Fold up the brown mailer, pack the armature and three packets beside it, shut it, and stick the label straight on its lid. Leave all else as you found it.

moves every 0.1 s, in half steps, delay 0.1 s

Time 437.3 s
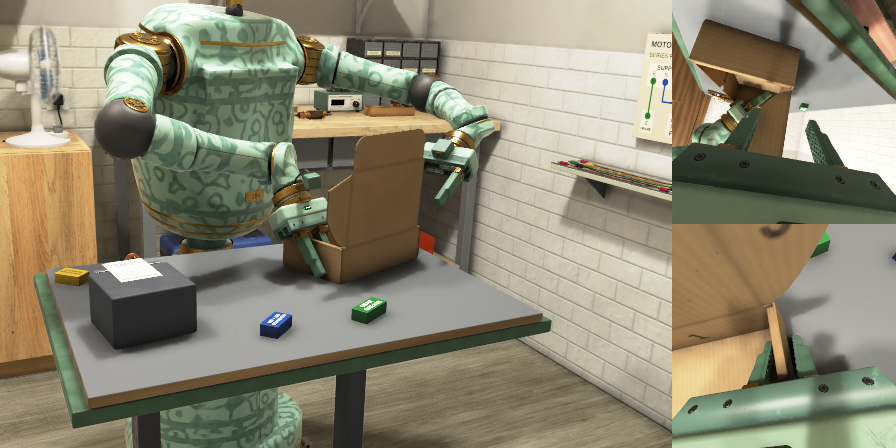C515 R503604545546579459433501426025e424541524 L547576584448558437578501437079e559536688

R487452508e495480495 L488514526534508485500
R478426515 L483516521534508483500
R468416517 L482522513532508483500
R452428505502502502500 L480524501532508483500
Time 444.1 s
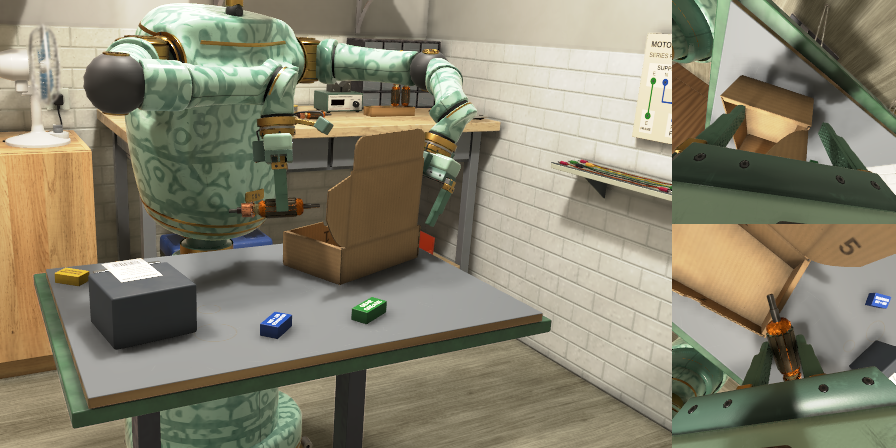C515 R484579557511597478510477403034e424523522 L540586589462590478573515434103e557522672

R563498545492466499500
R563498545492464499500
R563498545494464501500
R563498543494464501500
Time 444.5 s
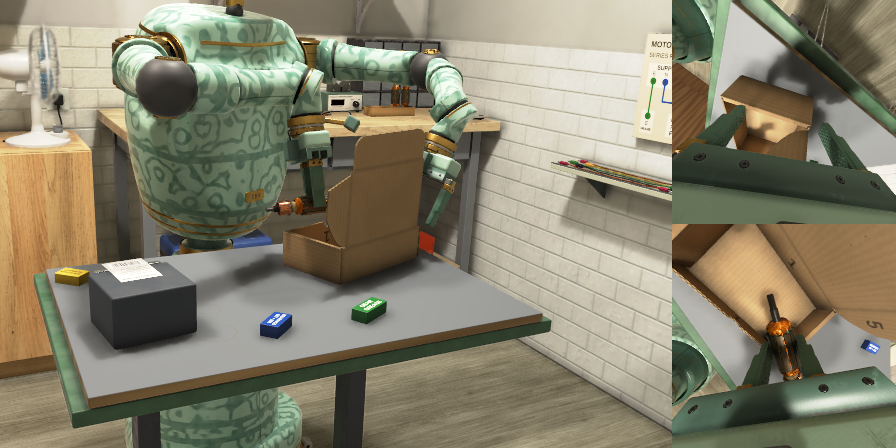C515 R498580567516596476535472411034e441524527 L540586589462590478573515434103e557522672

R566500535492466499500
R568502522492466499500
R566506494492464501500e523538519
R558510469494466501500e503542508
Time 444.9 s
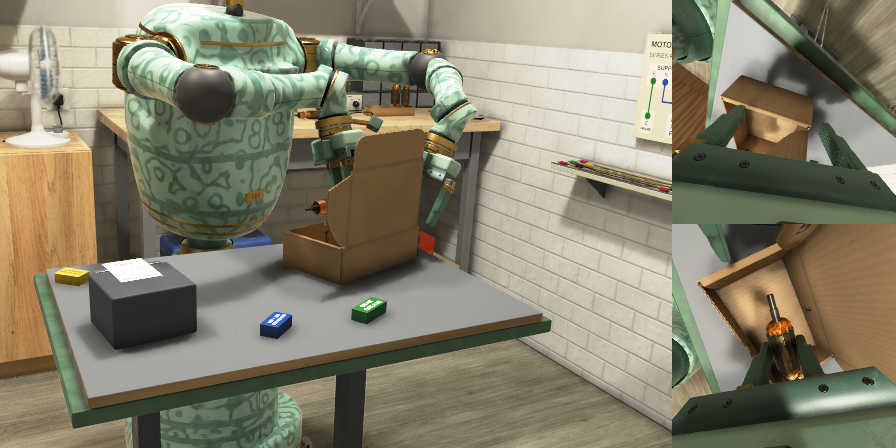C515 R513581575522595476558468425034e454527534 L540586589462590478573515434103e557522672

R532512471496480499500
R508512489
R500506498
hold
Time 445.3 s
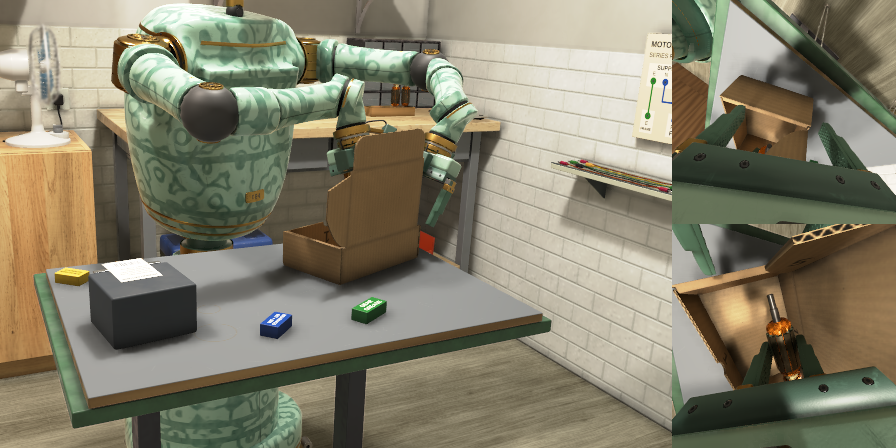C515 R521584571526594477569466437034e454534535 L540586589462590478573515434103e557522672

hold
hold
hold
hold
R498496500
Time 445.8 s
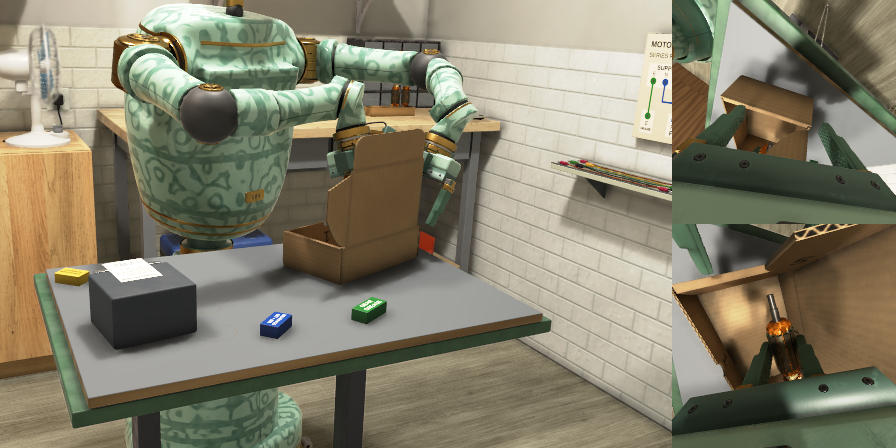C515 R521584571526594477569465436034e454535535 L540586589462590478573515434103e557522672

R496496501 L498498500
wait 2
L498498502
hold
R502512498
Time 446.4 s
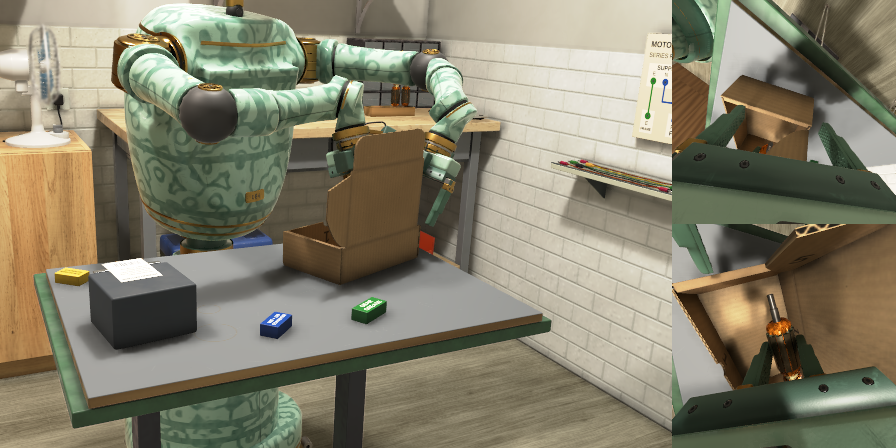C515 R521584571526594477569465436034e454534535 L540586589462590478573515434103e557522672

R507538493
R509560493
R505570495
R502562498
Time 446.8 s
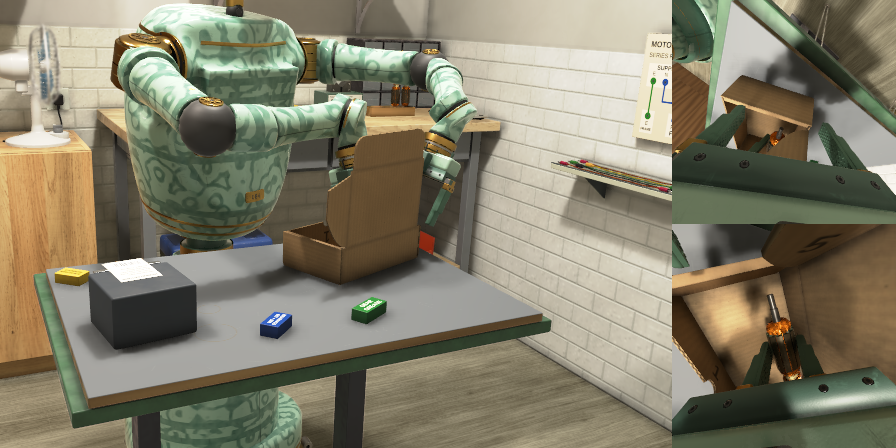C515 R523594569525594477569466436034e453540536 L540586589462590478573515434103e557522672

R500540500
R498520502500498500510
R498506502500500500509
hold
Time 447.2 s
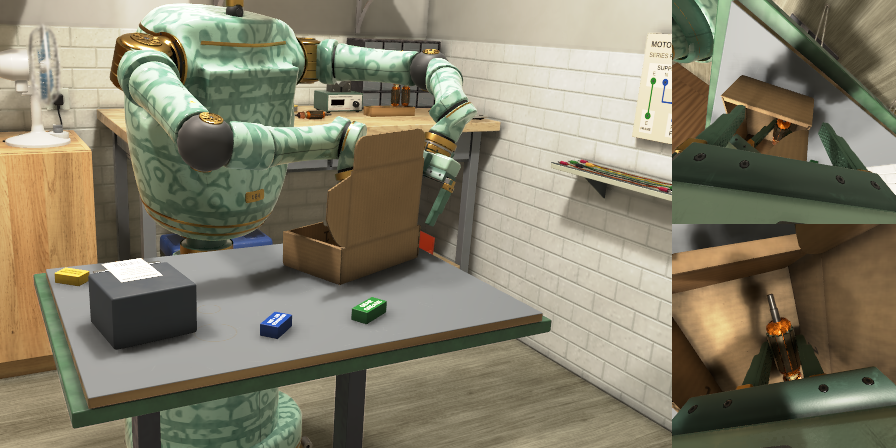C515 R523603569526594477569466437043e452546537 L540586589462590478573515434103e557522672

hold
R498500500
hold
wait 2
R491464507
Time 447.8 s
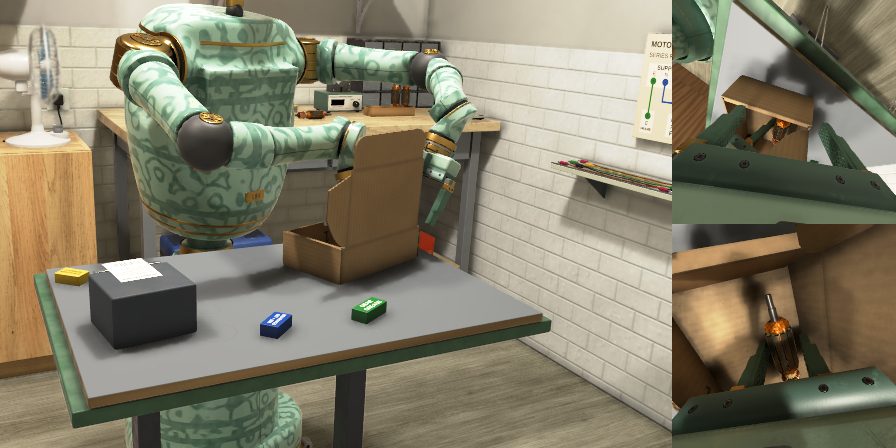C515 R523602569526594477569465436043e452546537 L540586589462590478573515434103e557522672

R482426515
R469410511
R455416497
R435446471504510501500
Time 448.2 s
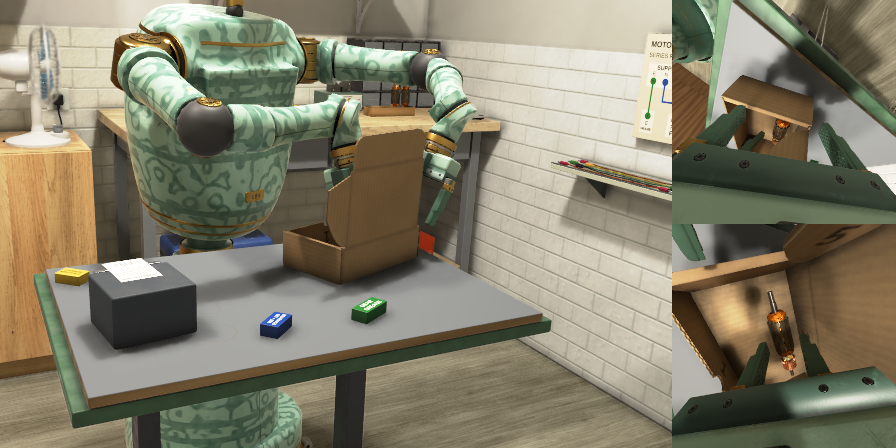C515 R519590571526594477569465436043e452538535 L540586589462590478573515434103e557522672

R419478448509522503508
R413492436509526503500
R411496437508526501500
R410498437508528501500
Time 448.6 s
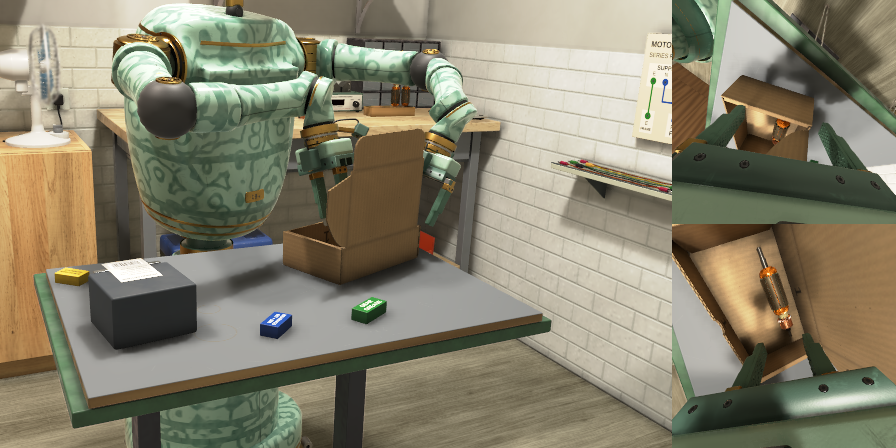C515 R501582559522595478559469425051e431531524 L540586589462590478573515434103e557522672

R410498437509528503500
R406498441510526502500
R403498448510526502500
R402498454508528501500
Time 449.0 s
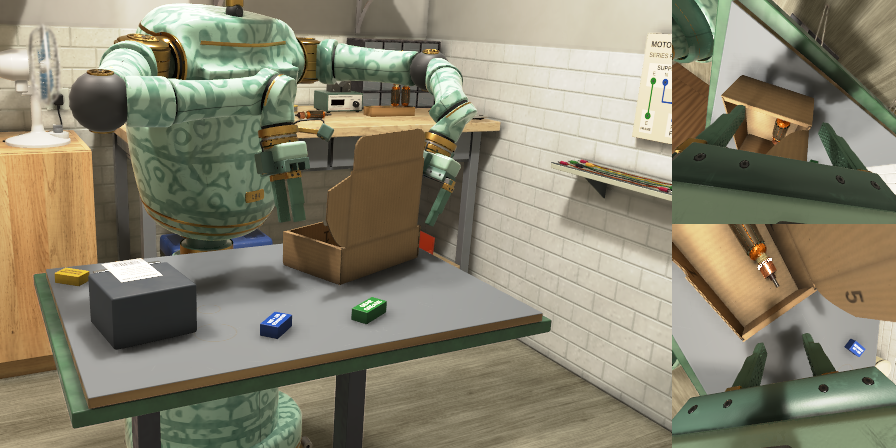C515 R484582548518596481544474414051e412529521 L540586589462590478573515434103e557522672

R400498456508528501500
R399498459509526503500
R397498461509526503500
R396500469508526501500
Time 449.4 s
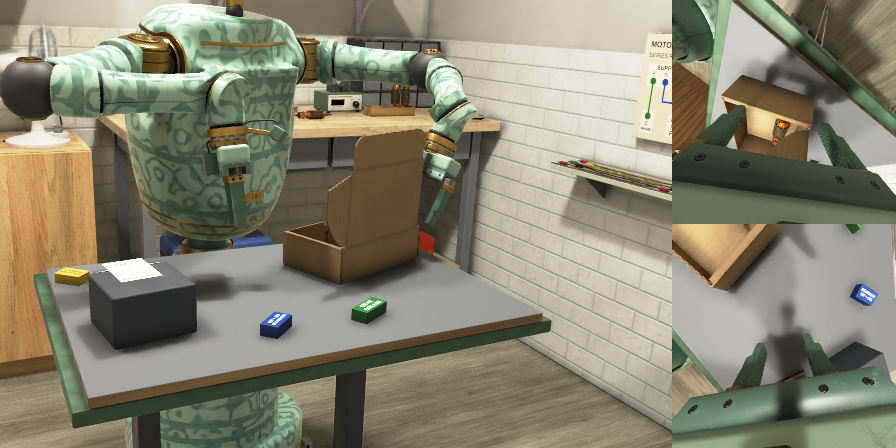C515 R459582537513598484524481405051e379524527 L540586589462590478573515434103e557522672

R395500477508526501500
R394500482509526503500
R393502486510526502500
R393504488510526502500
